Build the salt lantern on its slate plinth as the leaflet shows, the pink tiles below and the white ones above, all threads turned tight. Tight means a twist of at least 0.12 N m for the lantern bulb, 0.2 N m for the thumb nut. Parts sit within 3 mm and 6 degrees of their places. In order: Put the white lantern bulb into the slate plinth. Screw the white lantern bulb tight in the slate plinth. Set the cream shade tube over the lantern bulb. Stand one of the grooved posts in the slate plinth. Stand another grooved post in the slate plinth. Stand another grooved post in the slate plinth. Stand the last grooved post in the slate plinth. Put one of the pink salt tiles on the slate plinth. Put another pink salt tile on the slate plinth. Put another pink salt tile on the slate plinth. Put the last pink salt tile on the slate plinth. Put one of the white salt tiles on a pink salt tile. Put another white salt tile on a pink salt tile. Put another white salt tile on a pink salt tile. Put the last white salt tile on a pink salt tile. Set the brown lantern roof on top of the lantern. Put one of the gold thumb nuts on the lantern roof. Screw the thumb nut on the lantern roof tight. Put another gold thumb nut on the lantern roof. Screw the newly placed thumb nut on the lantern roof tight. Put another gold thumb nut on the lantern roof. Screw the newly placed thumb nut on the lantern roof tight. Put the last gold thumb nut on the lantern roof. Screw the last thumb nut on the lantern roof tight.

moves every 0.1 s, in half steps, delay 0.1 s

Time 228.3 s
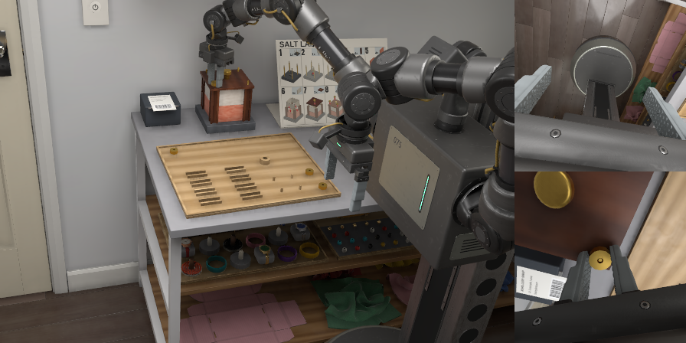C531 R477701720501600500570500428024e529616674 L554668521500600500466500594110e612586484

R498500499500616500500
R498500499500614500500e511496509
R498500499502614501500
R498500499502616501500
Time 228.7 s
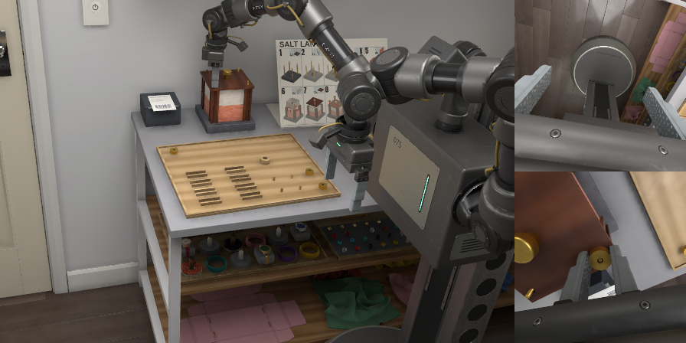C531 R477701720501600500492500400024e532614677 L554668522500600500466500594110e612586484

R500500500500614500500
R500500500500614500500
R498500499500616500500
R498500499500614500500
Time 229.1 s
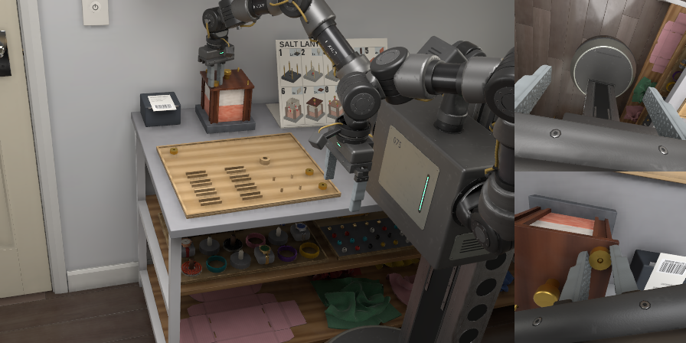C531 R477701720500600500419500441024e534614680 L554668522500600500466500594110e612586484

R498500499500614500500
R498500499500614500500
R498500499500614500500
R500500500500614500500
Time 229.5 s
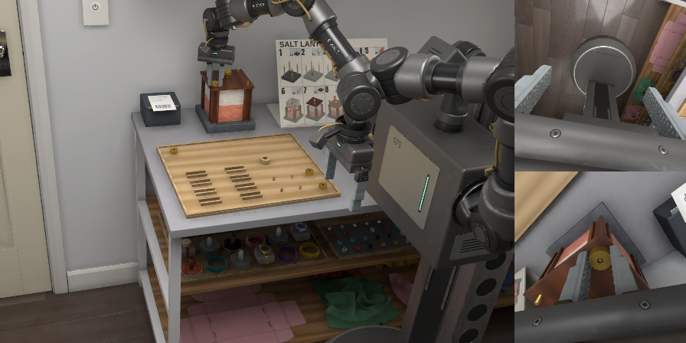C531 R476701720500600500403500522024e536616685 L554668522500600500466500594110e612586485

R500500500500614500500
R500500500500614500500e502512514
R498500499500614500500
R498500499500616500500
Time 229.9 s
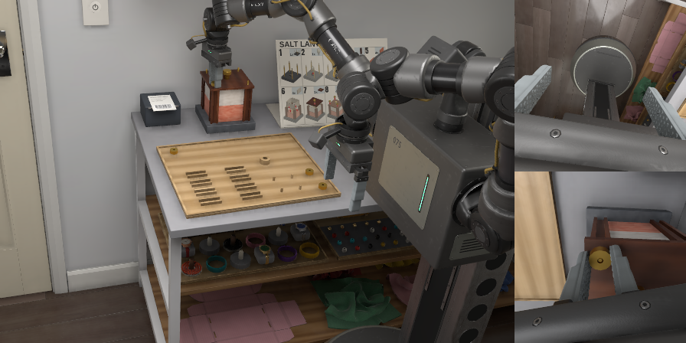C531 R476701720500600500453500588024e536619688 L554668522500600500466500594110e612586484

R498500499500614500500
R500500500502608501500
R501500498502568501500
hold
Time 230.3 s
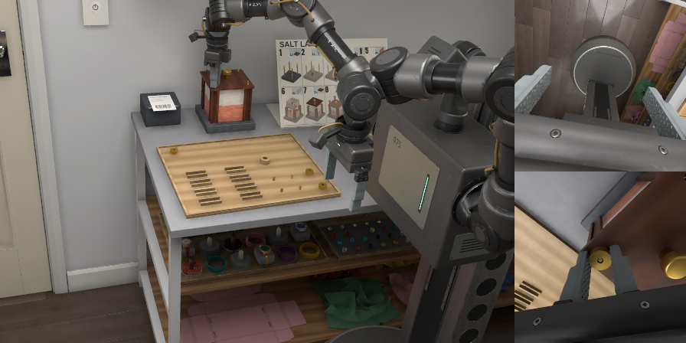C531 R476701720500600501529499596024e536623691 L554668522500600500466500594110e611586484

hold
hold
R498500499498516499500
R498500499498530499500
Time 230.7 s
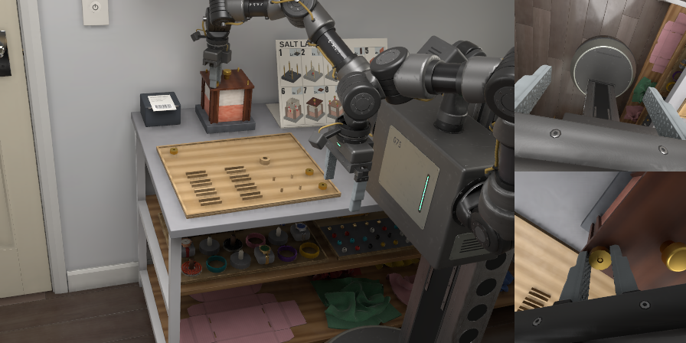C531 R477701720500600501534499594024e536623692 L554668522500600500466500594110e611586484

R500500500500524500500
hold
R501500498
hold
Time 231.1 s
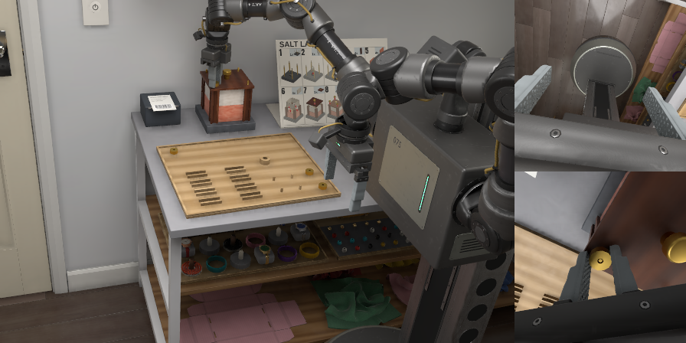C531 R476701721500600500546500589024e535624692 L554668522500600500466500594110e611586484

R501500498500504500500
R501500498500522500500
R501500498500538500500
R498500499500530500500
hold
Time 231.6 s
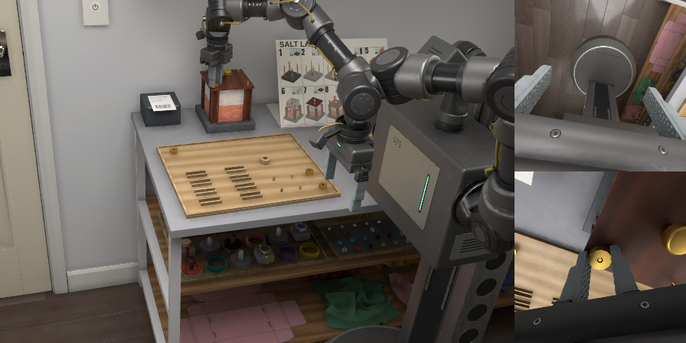C531 R477701720500600500559500581024e535625693 L554668522500600500466500594110e611586484

hold
R500500500500512500500
R500500500500522500500
R500500500500518500500
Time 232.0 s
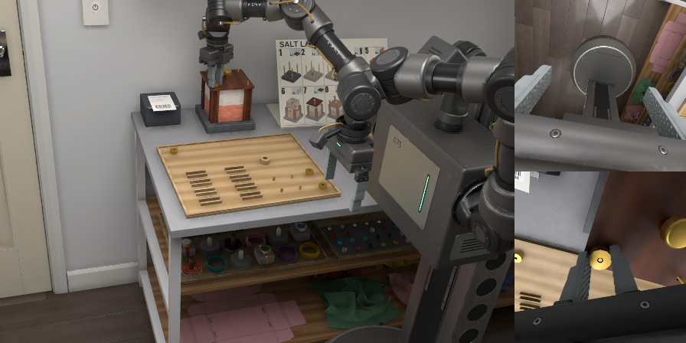C531 R477701720500600500564500576024e535626693 L554668522500600500466500594110e611586484

hold
R501500498500504500500
hold
hold
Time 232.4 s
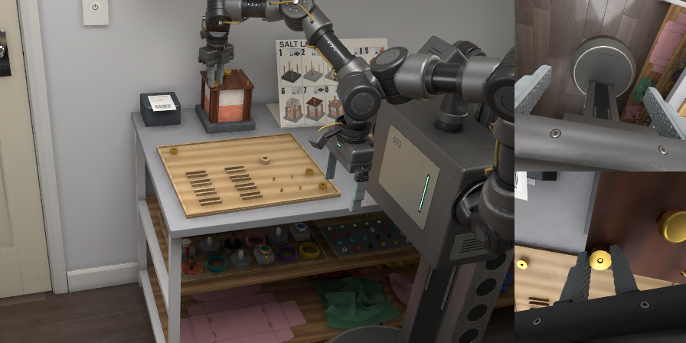C531 R476701720500600500570499571024e535626693 L554668522500600500466500594110e612586484

R498500499500502500510
hold
hold
hold
hold
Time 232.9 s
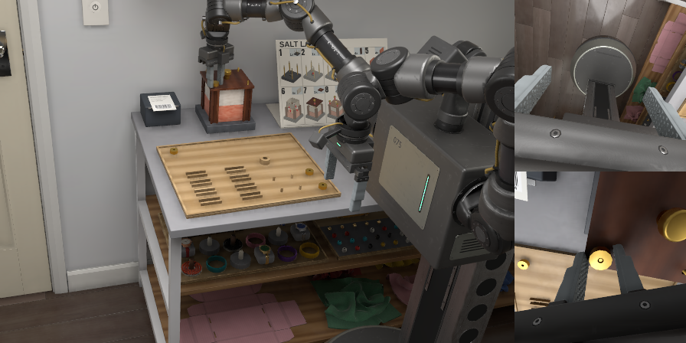C531 R476701720500600500571500571034e535626693 L554668522500600500466500594110e611586484

R503498500
hold
hold
R500500500
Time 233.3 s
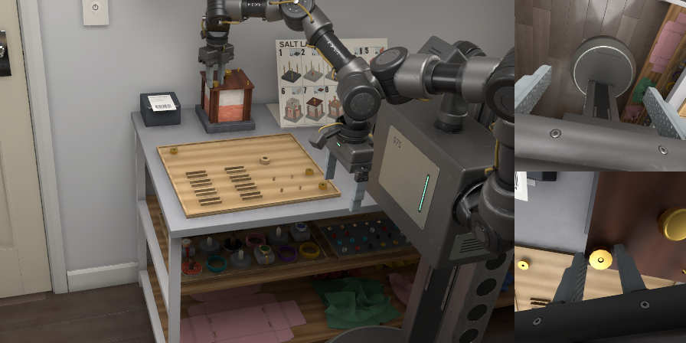C531 R477701720500600500571500571034e535626693 L554668522500600500466500594110e612586484

R500496500
R500478500
R500458497499498502500
R496452489500492500500
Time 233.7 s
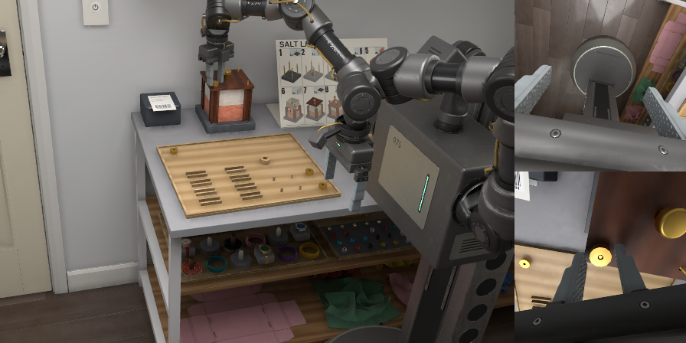C531 R476698720500600500571500571034e535625692 L554668522500600500466500594110e612586484

R489462479500484500500
R478492460500468500500
R467522441500454500510
R459546425500442500500
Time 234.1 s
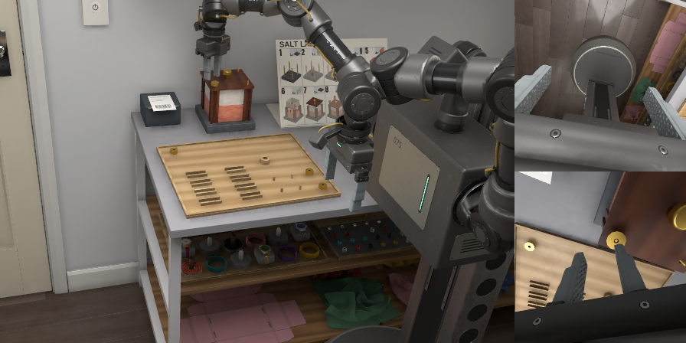C531 R473694714500600500557500582034e533621687 L554668521500600500466500594110e612586484

R452558412500432500500
R450562408500428500500
R449562405500428500500
R451562406499428502500
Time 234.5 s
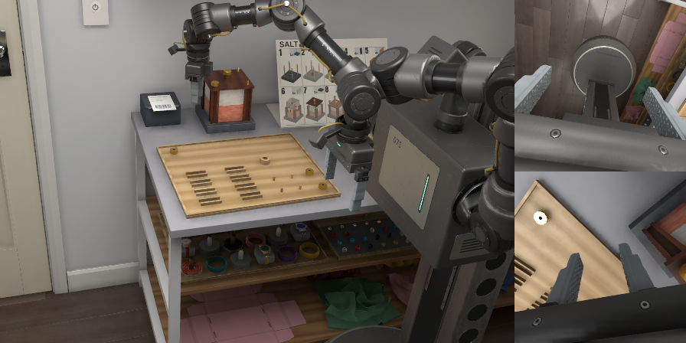C531 R463706696501600501511499599044e527624682 L554668522500600500466500594110e612586485

R450562408499428502500
R454558416499434502500
R459552428499444502500
R476546453499464502500
